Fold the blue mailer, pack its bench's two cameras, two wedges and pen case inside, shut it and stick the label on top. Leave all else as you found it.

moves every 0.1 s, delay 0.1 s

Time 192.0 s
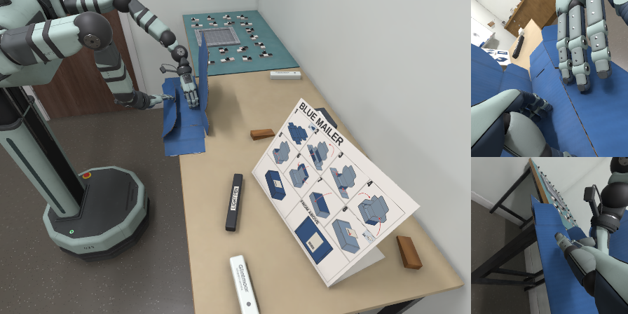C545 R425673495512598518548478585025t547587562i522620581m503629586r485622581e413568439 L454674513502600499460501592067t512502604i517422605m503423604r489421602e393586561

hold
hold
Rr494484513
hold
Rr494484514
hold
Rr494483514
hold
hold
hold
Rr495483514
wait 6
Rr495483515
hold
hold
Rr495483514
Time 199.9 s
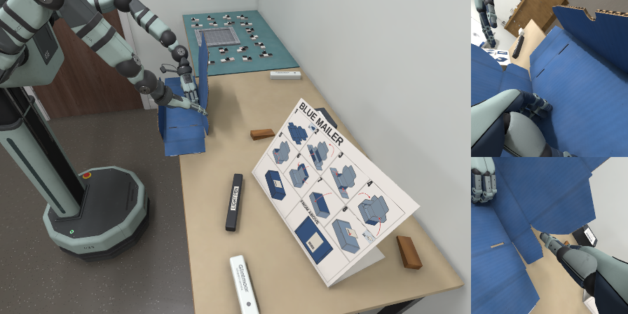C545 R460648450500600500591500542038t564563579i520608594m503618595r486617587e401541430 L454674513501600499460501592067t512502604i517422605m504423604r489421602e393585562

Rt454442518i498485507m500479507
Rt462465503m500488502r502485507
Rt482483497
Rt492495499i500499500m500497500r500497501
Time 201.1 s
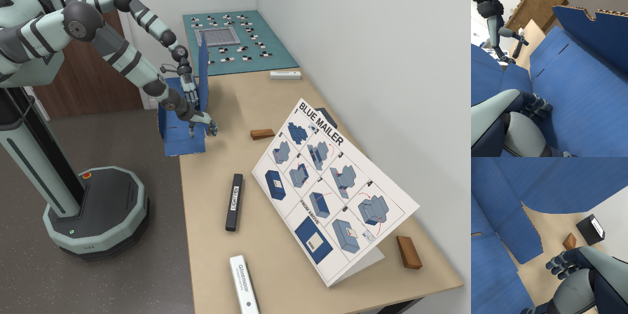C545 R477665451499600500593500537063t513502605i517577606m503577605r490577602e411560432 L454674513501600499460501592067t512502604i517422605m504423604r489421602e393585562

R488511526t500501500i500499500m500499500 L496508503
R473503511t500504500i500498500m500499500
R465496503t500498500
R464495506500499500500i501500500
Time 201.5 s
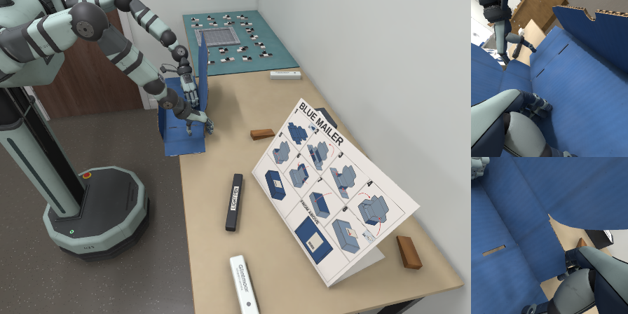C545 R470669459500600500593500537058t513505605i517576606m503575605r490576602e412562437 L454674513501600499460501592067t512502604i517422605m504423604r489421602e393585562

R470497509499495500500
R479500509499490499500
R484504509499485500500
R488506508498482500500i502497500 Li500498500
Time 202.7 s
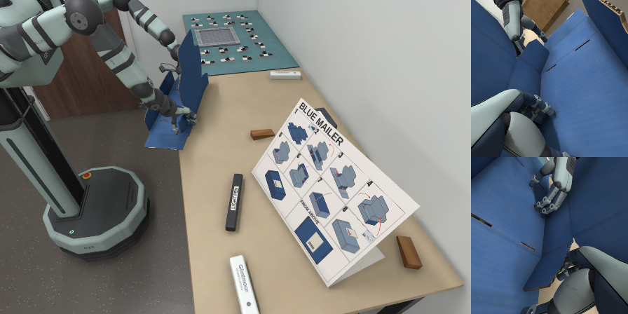C545 R456669466511599495557498582058t513503605i514571605m503576605r490576603e411559439 L453673515502600498460502592060t510501604i517433605m503423605r492427603e392585564

R500501529494479495500i507503500
R504499528495479494500i506503500
R509497528495480494500i504503500
R515496527495481496500i504503500
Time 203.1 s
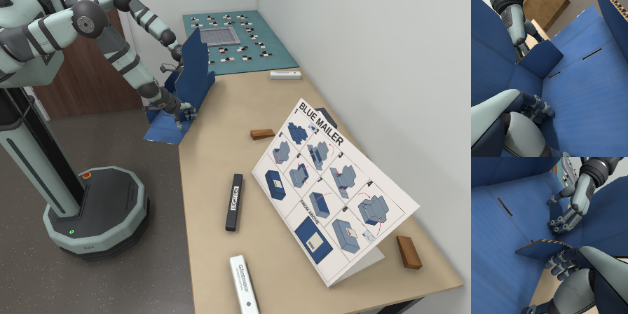C545 R458670475521598496530497595059t513503605i522574606m503575605r490576603e411563443 L455673514502600498459502591063t511502604i516430605m503423605r490423602e392585563

R512496523496486497500i501503500
R505496514497493498500i499503499
Ri498502499
R500497507499498500500i497502499
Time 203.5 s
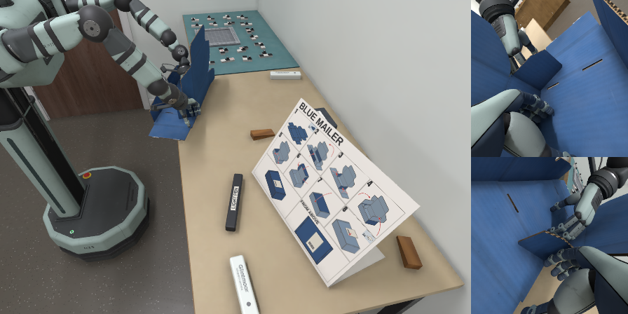C545 R462669478524597496519499598060t513503605i522575606m503574605r490576603e412566445 L455673514502600499459502591063t511501604i516429605m503423605r490422602e393585563

Rm501503500
Ri498502500
hold
Ri498501500m501503499
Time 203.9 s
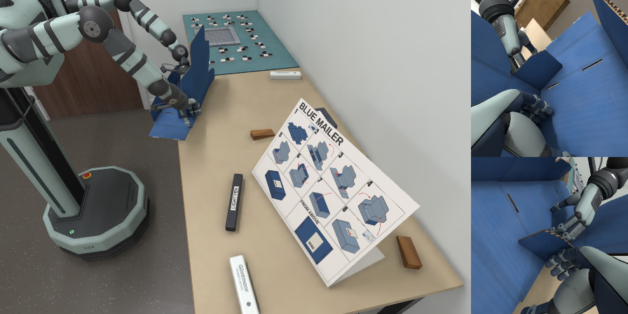C545 R462669478524597497518499598060t513503605i520577605m503574606r490576603e412566445 L454673514502600499459502591063t511501604i516429605m503423605r490422602e393585563

hold
Ri498500500m501504499
Ri499499500
hold
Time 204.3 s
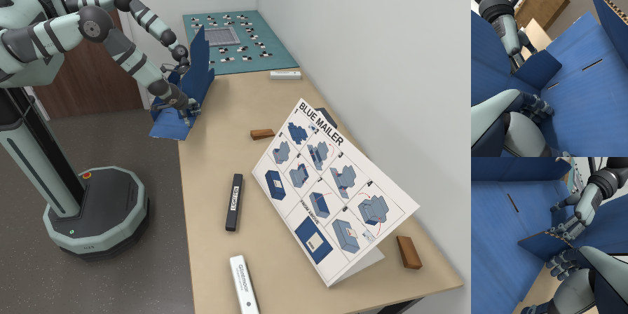C545 R462669478524597497519499598060t513503605i517577605m503574605r490576603e412566445 L454673514502600499459502591063t511501604i516429605m503423605r490422602e393585563

Rm501506500
Rm501506499
hold
Rm501506499
hold
Rm501507499
hold
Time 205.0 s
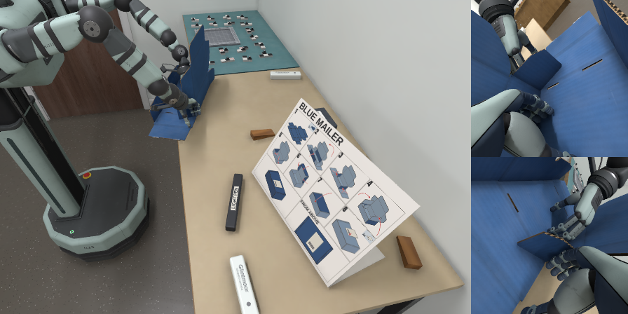C545 R462669478524597496519499598060t513503605i517576605m503574605r490576603e412566445 L454673514502600499459502591063t511501604i516429605m503423605r490422602e393585563

Rm501507499
hold
Rm501507499
hold
Rm501507499
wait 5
R494496503499504501500
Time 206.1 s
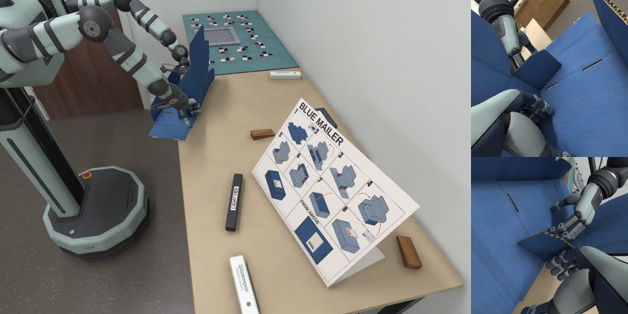C545 R462669478523597496519499598060t513503605i517576605m504575605r490576603e412566445 L454673514502600499459502591063t511501604i516429605m503423605r490422602e393585563

R488493495500511502500m500507498
R486492488501515503500
R489494484501517504500m500501500
R493497482501518505500m500495501
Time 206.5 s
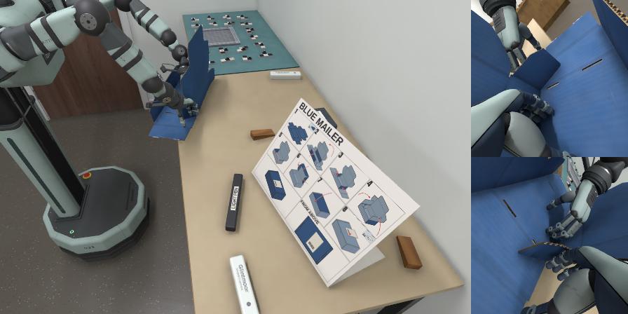C545 R458668476519598494533499594064t513503605i517576605m504582604r490576603e410561445 L454673514502600499459502591063t511500604i516428606m503422605r490421602e393585563

R497499482502518505500m500494501
R499500483503517505500
R501501484503517505500
R504502485503517504500
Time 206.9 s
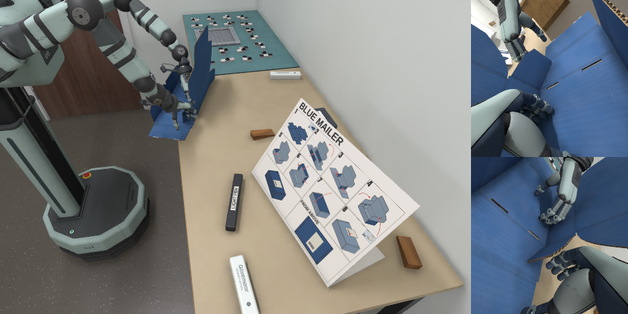C545 R456667469510599494557500582061t513503605i517576605m504577605r490576603e410557441 L454673514502600499459502591063t511500604i517427606m503422605r490421602e393585562

R505503486504517504500t500499500i500501500m500500501r500501500 Lt501496501i501498500m501502500r500503500
R506491489504516504500t500497500i500503500m500502500r500503500 L495501499t502491501i501500500m501504500
R507472493503514503500 L495489499t502487501i501503500m501505500
R504464499502507501500 L497477501t502487500
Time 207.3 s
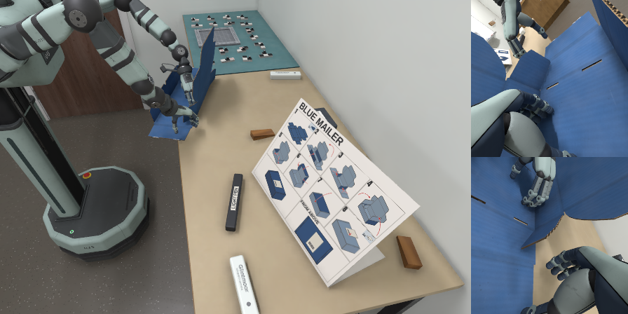C545 R458666463502600498576500565062t513502605i517577605m504577605r490577603e409556437 L454673514501600499459501591061t511498605i517426606m503423605r490423602e393584562

R500469504501497501500 L498469502t500504500i500497500m500499500
R498478507500490501500 L498471502
R499489505500492500500 L499483501
hold
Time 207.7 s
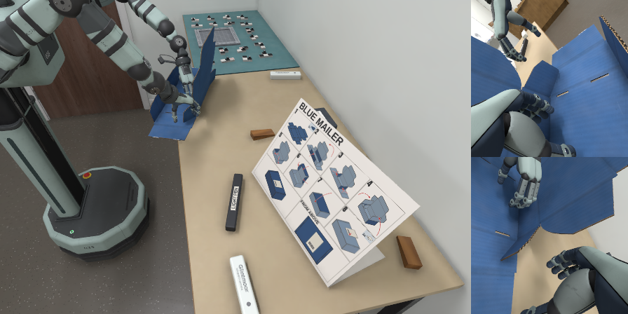C545 R459653465500600500574500567066t513500605i517579605m504578605r490579603e405546436 L453661515500600500460500592057t512495605i517425606m504425605r490424602e391575565

R500500500
hold
hold
R497493503500495500500 L498490501
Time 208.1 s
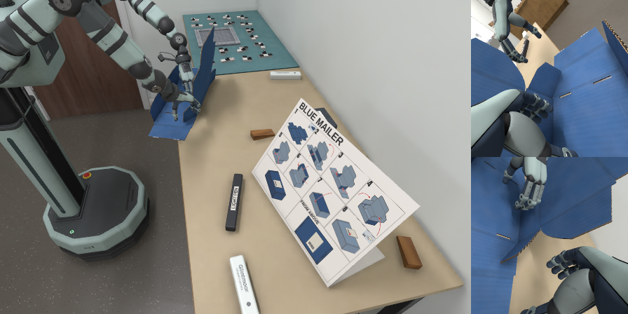C545 R459653465500600500574500568066t513500605i517579605m504578605r490579603e405546436 L454662515500600500460500592060t512497605i517424606m504425605r490424602e391575565

R497488507500490500500 L498480502
R498485509500487500500 L499474502
R497486511500485500500 L499474504500499500500
R497492516500485500500 L496482512500493500500
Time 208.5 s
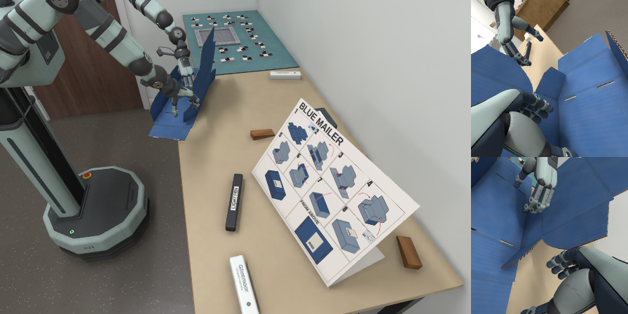C545 R459648467500600500564500577066t513500605i517579605m504578605r490579603e404545436 L453654515500600500460500592060t512497605i517424606m504425605r490424602e390570566

R498499520500486500500 L494492520500486500500
R498502522500487500500 L493496525500483500500
R498502523500487500500 L492496526500483500500
R497502522500487500500 L492497526500483500500
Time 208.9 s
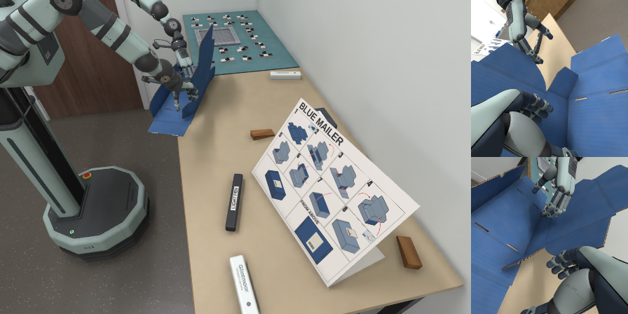C545 R458647475500600500546500589066t513500605i517579605m504578605r490579603e405547438 L452649523500600500444500583060t512497605i517424606m504425605r490424602e385565573

R497502521500487500500m499501501 L493497525500482500500
R498502521500487500500 L493496523500483500500e487501517
R498503521500487500500 L494497521500483500500
R498504519500487500500 L494498521500483500500
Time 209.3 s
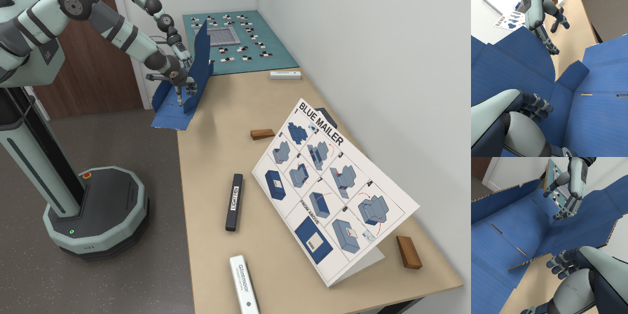C545 R458648485500600500528500596067t513500605i517579605m503579606r490579603e407551442 L449648534500600500424500565060t512497605i517424606m504425605r490424602e378564581

R498506517500487500500m501500500 L493498521500483500500
R498512515500490500500 L492498522500483500500
R498520513500494500500 L491499525500483500500
R498528508500497500500m501499499 L491500525500483500500
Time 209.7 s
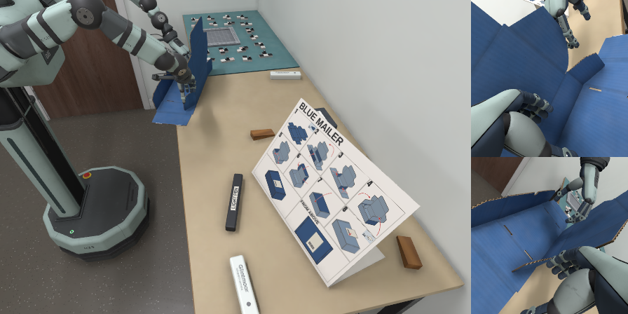C545 R457651493500600500510500600067t513500605i518579605m503579606r490579603e409559446 L446647544500600500410500543060t512497605i517424606m504425605r490424602e372563587

R499533503 L491500523501483500500
R499535500 L492500521501483500500
R499534498 L492500518500484500500
R499530499 L495500511500490500500
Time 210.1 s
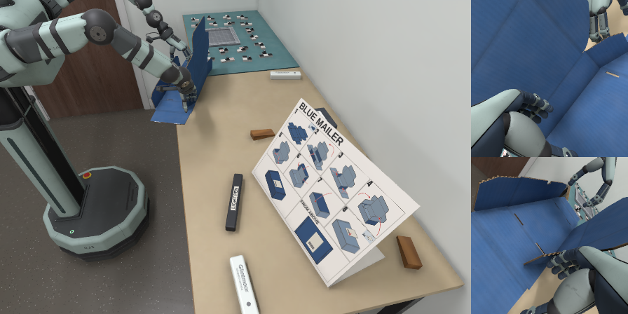C545 R457665495500600500507500600066t513500605i517579605m504578605r490579603e412571447 L443648555500600500402500518060t512497605i517424606m504425605r490424602e367562591

R499524499
R499513499
hold
Rm499501501
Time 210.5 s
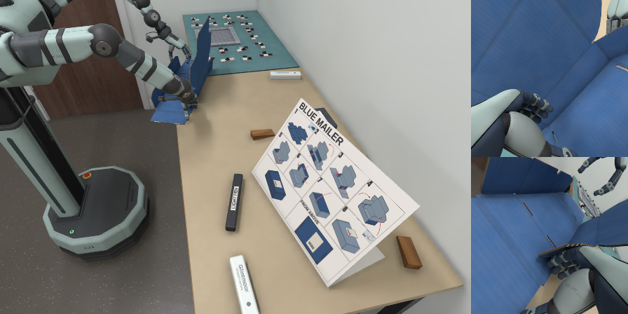C545 R457673495501600502508498600066t513500605i518579605m504578604r490579603e413579447 L441648558500600500400500510060t512497605i517424606m504425605r490424602e366562592

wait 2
Rm499502502
hold
L501500501
Rm499503502
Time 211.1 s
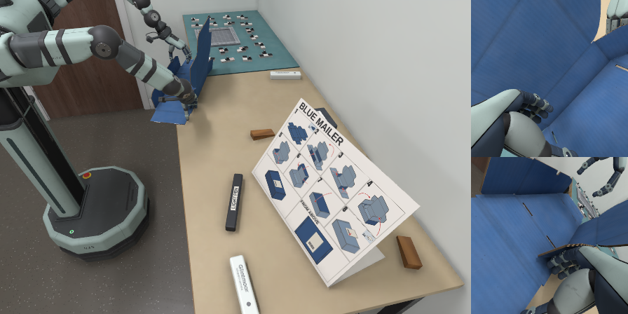C545 R457673496501600503507497600066t513500605i518578605m504577605r490579603e414579447 L442648558500600500400500510060t512497605i517424606m504425605r490424602e366562592

Ri500501500
Rm499504502
hold
R498505496
R499497494m498505502
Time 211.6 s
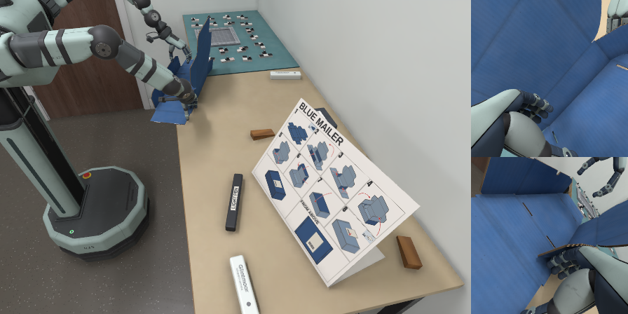C545 R457673495501600503507497600066t513500605i518578605m504578605r490579603e414579447 L442648558500600500400500510060t512497605i517424606m504425605r490424602e366562592

R502487485t500502500i500498500m499499501r500498500 L498500499t500499500i500502500m500504500r500504500
R506476471t500509500i500495500m500495499 L494499499500502499500t500498499i500504499m500505500r500505500
R505472466499503500500t501521500i500488501m501491499 L491498498500503498500i500504500m500505500r500505500
R502475471500508500500t500499500i500499500m501501499 L490498498500503499500t500497500i500505500m500504500r500504500
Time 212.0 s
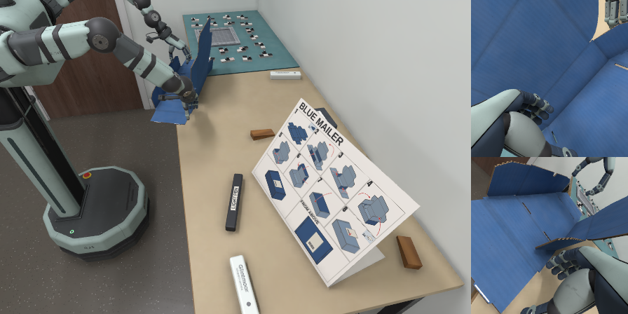C545 R460667487501600500508500600059t513505605i518575605m503577606r490577602e413573444 L441648558501600500401501512055t513496605i517427605m504428605r490427602e365562593

R501479478500513500500t500496500i500502500m500501500 L490500499500503499500t500495500r500503500
R501481481500516500500t499489499i500506499 L492501500499503499500t500491500i500505500m500502500
R500481483500517500500 L492500500500504499500t500499500i500501500
R500480482500518500500 L492499499500504499500t500499500i500501500
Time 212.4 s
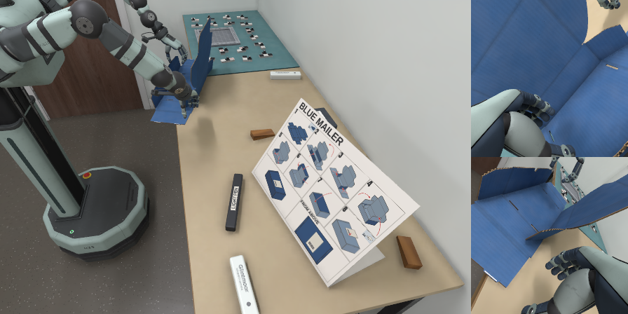C545 R460657477500600500531500595061t512503605i518576605m503577605r490577603e410558438 L437648558503600499402503517045t513489604i517432605m504432605r490431602e361563596

R501479480500518500500t500499500 L491499499500503498500i500499500
R501480479500518500500 L491500499500503498500
R501484477500518500500 L491501499499503499500
R502488475500518500500 L492500499499504499500
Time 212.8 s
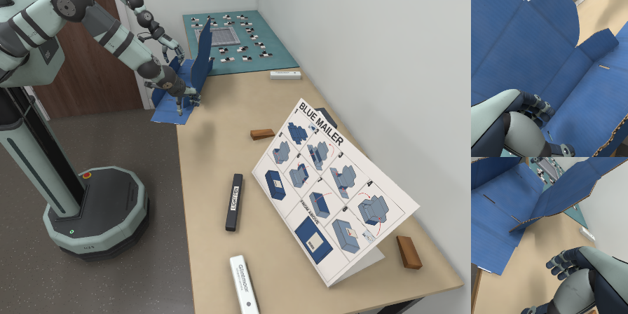C545 R461649469500600500553500585062t512502604i518577605m503577605r490577603e407549435 L434648558505600499402505522046t513490604i517432605m504432605r490431602e358564598

R503492472500518500500 L492500499500504499500
R503495470500518499500 L491500499500503499500e493506505
R503497469500518499500 L491499499500503499500
R503497469500518500500 L491499499500504499500
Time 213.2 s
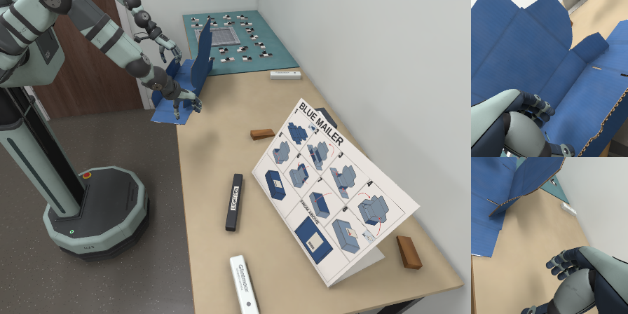C545 R463646455501600500577499564062t512502604i518577605m503577605r490577603e403543430 L430649558506600498404507527046t513490604i517432605m504432605r490431602e353566601

R503498469500517500500 L492500500500504499500
R503498468499517500500 L492500500500503498500
R502498475499514500500 L494500499
R500498489 L496500499500501500500
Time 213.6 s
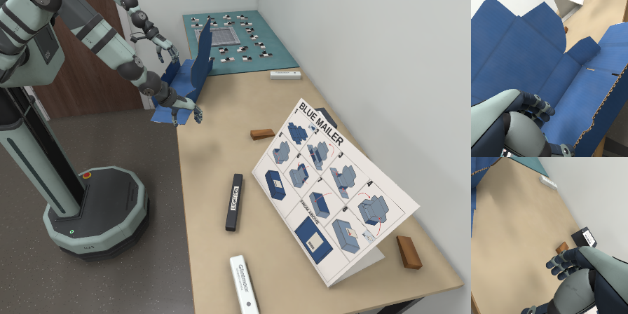C545 R464646444500600500589500545062t512502604i518577605m503577605r490577603e402541427 L427649558508600498405509531046t513490604i517432605m504432605r490431602e350567602

R499499497
R499500499500500500500
hold
hold
hold
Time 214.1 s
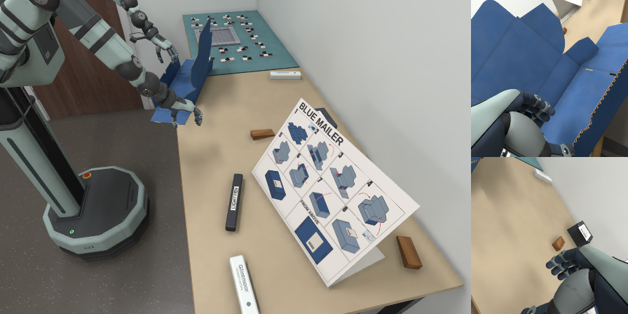C545 R464645442500600500591500543062t512502604i518577605m503577605r490577603e401540426 L427649558508600497406508532046t513490604i517432605m504432605r490431602e349568603

R498498499 L498499500
hold
R499499499 L498499499
hold
hold
